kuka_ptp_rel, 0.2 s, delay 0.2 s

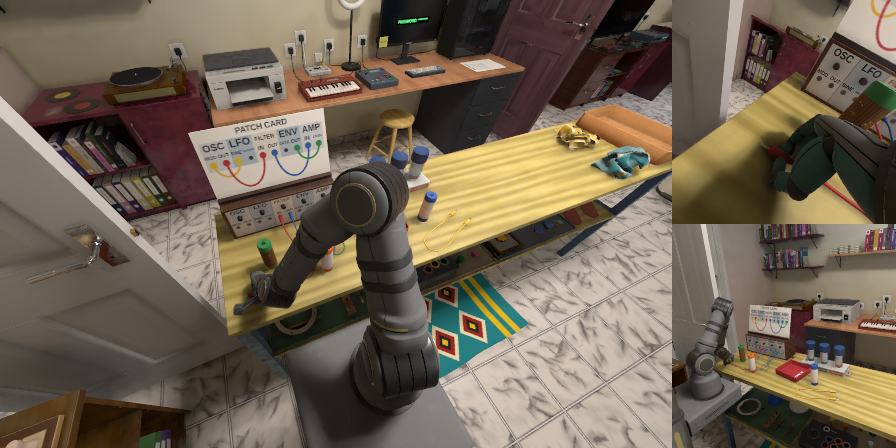R joints 11 33 48 139 -137 35 163, 373 234 -4, 0 33 -94, 100 -1 0, 1, tips 15 28 89, 16 48 90, 5 36 59. Torso joints 522. Base. Camera 10 130 670, 59 -24 -77, -37 -93 0

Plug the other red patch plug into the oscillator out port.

PTP_REL {A1 3.62, A2 -1.93, A3 4.11, A4 0.43, A5 3.69, A6 -1.26, A7 -3.31}
GRIP(0.0)
SET_middle({middle_x 0.0, middle_y 0.0, middle_z -1.4})
